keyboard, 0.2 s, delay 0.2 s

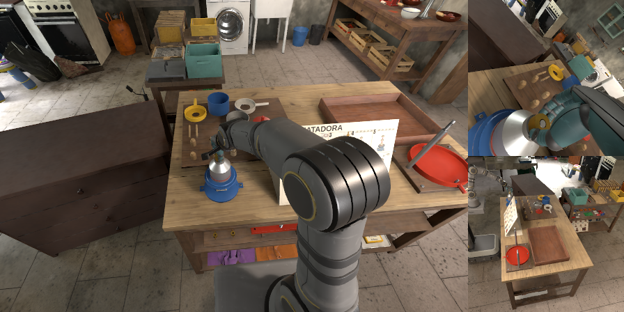R -50 544 477, 0 100 -1, -36 1 93, 21, tips 14 23 104, 18 57 106, 3 57 105. Base. Head -6 49. Camera 741, 0 75 66, 100 0 0

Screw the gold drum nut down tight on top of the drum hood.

> d1 w1 e20 x15 thumb -1 -1 1
